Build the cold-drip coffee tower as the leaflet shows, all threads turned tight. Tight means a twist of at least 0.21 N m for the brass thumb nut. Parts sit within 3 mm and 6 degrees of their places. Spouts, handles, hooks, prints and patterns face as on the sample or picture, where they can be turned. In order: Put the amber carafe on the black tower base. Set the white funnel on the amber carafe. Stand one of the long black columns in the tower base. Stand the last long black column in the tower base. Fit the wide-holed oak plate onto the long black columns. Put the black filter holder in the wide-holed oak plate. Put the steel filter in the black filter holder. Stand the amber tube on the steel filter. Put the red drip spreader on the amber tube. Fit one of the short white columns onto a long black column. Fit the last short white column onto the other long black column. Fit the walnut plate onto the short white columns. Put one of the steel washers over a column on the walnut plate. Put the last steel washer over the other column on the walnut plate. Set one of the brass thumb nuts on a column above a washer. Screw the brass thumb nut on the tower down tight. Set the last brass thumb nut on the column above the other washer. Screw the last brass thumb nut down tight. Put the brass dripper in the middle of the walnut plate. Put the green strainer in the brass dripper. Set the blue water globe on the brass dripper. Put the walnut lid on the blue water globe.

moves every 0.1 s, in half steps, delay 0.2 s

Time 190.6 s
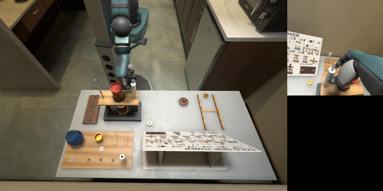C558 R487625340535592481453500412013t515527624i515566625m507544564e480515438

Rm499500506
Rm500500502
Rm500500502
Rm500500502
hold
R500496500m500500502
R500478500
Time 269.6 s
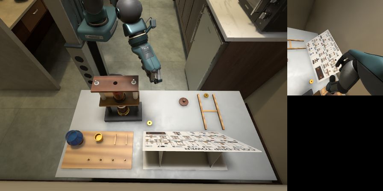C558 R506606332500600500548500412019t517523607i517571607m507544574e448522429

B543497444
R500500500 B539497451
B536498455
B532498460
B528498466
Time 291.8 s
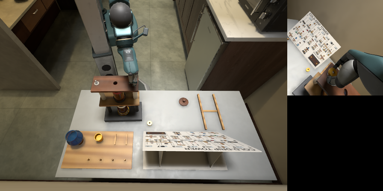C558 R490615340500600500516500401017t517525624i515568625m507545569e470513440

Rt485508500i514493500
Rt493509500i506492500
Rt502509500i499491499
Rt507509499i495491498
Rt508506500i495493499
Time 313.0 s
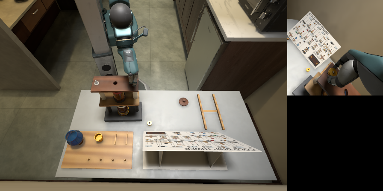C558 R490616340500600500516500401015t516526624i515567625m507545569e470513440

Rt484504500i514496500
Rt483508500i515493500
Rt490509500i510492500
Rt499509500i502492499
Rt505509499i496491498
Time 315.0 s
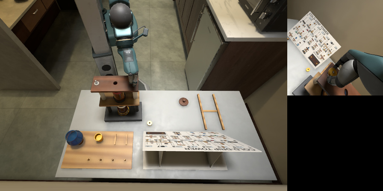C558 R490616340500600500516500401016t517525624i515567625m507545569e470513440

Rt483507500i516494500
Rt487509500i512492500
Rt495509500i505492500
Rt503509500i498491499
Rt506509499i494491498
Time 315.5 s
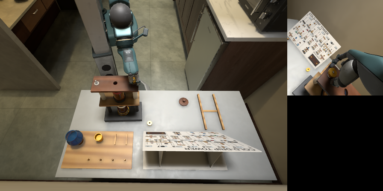C558 R490616340500600500516500401011t500528624i531565625m507545569e470513440

Rt507506500
Rt507505499i495494498
Rt508504499i495495498
Rt510504499i494495498
Rt511504499i493496498
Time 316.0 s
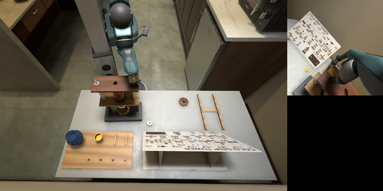C558 R490615340500600500516500401005t501533624i529560625m507545569e470513440

Rt512505498i492495497
Rt512506498i492494497
Rt511508498i493493498
Rt509509498
Rt505501500i497500500
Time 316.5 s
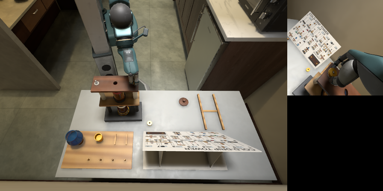C558 R490616340500600500516500401012t509527624i520565625m507545569e470513440

Rt503498500i499503500
Rt502496499i499504499
Rt497497499i503503499
R500502500t489500500i510500500
Rt483505500i515495500
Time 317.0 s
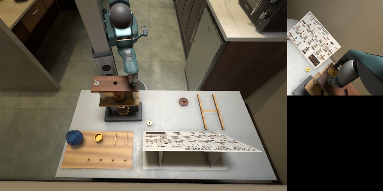C558 R490616340500600500516500401016t517525624i515568625m507545569e470513440

R500500500t484508500i515492500
Rt492509500i508492500
Rt500509499i500492499
Rt506510499i495491498
Rt508506500
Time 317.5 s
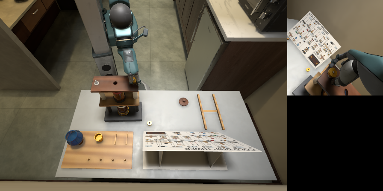C558 R490616340500600500516500401009t499530624i532563625m507545569e470513440

Ri495494499
Rt508505499
Rt509504499i494495498
Rt510504498i493495497
Rt512504498i492496497
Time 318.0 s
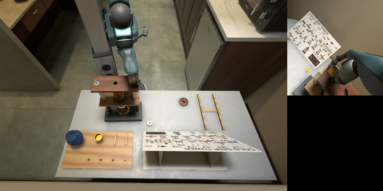C558 R490616340500600500516500401005t501533624i529561625m507545569e470513440

Rt512506498i492495497
Rt512507498i493494498
Rt510508498
Rt506501500i497500500
Rt504499500i498502500
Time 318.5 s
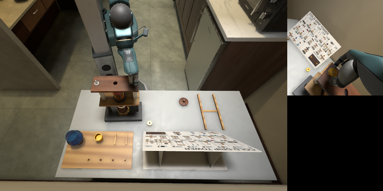C558 R490616340500600500516500401013t511527624i518565625m507545569e470513439

Rt503496500i499504500
Rt499497500i500503500
Rt492499500i507501500
Rt485503500i514497500
Rt483507500i516493500
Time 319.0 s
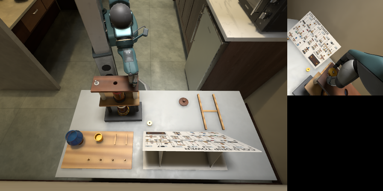C558 R490616340500600500516500401018t517524624i515569625m507545569e470513440

Rt488508499i511492499
Rt497509499i503491499
Rt504510499i497491498
Rt507509499i494491498
Rt507506500i495494499
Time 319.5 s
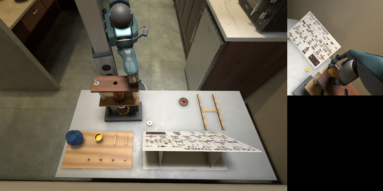C558 R490616340500600500516500401007t499531624i532561625m507545569e470513440

Rt507505500i495495499
Rt509504499i495495498
Rt510504499i494496498
Rt512504498i493496497
Rt512505498i492495497
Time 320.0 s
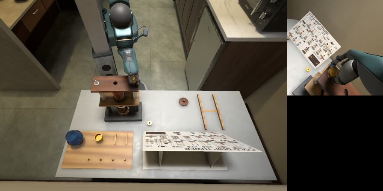C558 R490616340500600500516500401005t502532624i528561625m507545569e470513440

Rt512506498i492494498
Rt511508498i494493498
Rt509509498
Rt505500500i498500500
Rt503497500i499503500
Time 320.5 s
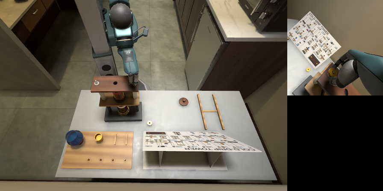C558 R490616340500600500516500401013t512527624i517566625m507545569e470513440

Rt501496500i499504500
Rt495498500i504503500
Rt488501500i511499500
Rt483506500i515494500
Rt485508499i514492499
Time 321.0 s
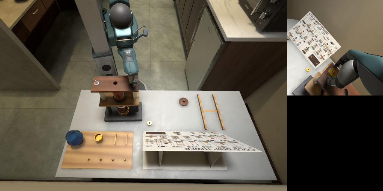C558 R490616340500600500516500401018t516524624i516569625m507545569e470513440

Rt493509499i506492499
Rt502509500i499492499
Rt507509500i495491499
Rt508506500i495493499
R500502500i495494498
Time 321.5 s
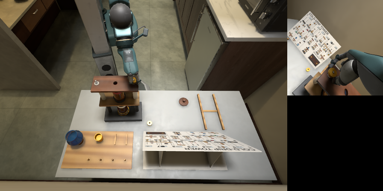C558 R490616340500600500516500401005t499533624i531561625m507545569e470513440

R500502500t508504499i495495498
Rt509504499i494495498
Rt511504499i493496498
Rt512505498i492495497
Rt512506498i492495497
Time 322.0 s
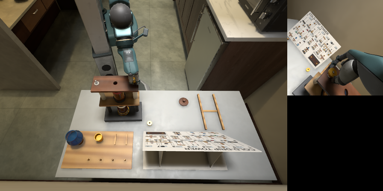C558 R490616340500600500516500401006t502532624i527561625m507545569e470513440

Rt512507498i493493498
Rt511509498
Rt506501500i497499500
Rt504498499i499502499
Rt503497499i500503499
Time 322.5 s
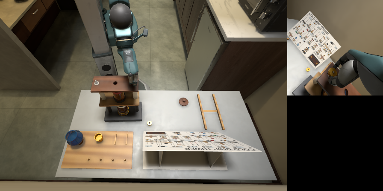C558 R490616340500600500516500401014t513527624i516566625m507545569e470513439

Rt499498499i502503499
Rt491500500i508500500
Rt484504500i514496500
Rt483507500i515493500
Rt490508500i510492500
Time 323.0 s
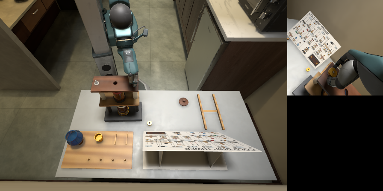C558 R490616340500600500516500401018t514524623i517569625m507545569e470513439

Rt499509500i502492499
Rt505510500i496491499
Rt507509499i494491498
Rt508506500i495493499
Rt508504500i495494498
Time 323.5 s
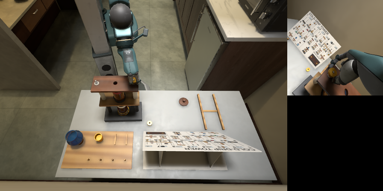C558 R490616340500600500516500401004t500533624i531560625m507545569e470513439

Rt509504500i494495498
Rt511504498i493495497
Rt512505498i492495497
Rt512505498i492494497
Rt511507498i493493498
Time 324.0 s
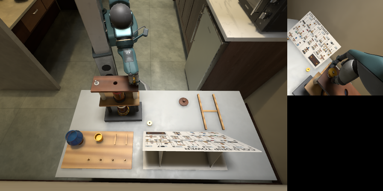C558 R490616340500600500516500401008t503531624i526563625m507545569e470513439

Rt510508498i495492498
hold
Rt504499500i498501500
Rt503496500i499504500
Rt501496499
